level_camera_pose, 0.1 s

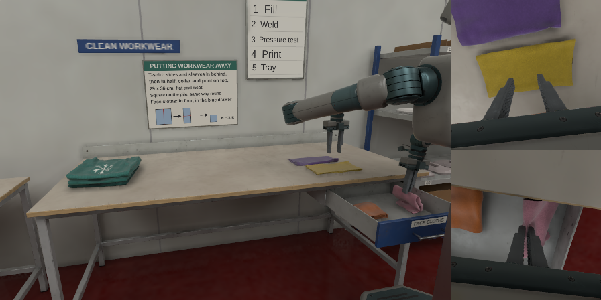R 885 542 1265, -14 99 -3, 97 15 20, 7. L 584 378 1448, -1 100 -1, 98 1 20, 49. Base. Camera 1285, 0 24 97, 100 2 0
R721635566486599497597515520007 L646595612499600499598501520049 B500500500

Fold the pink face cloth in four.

R717639565504600501598495521006
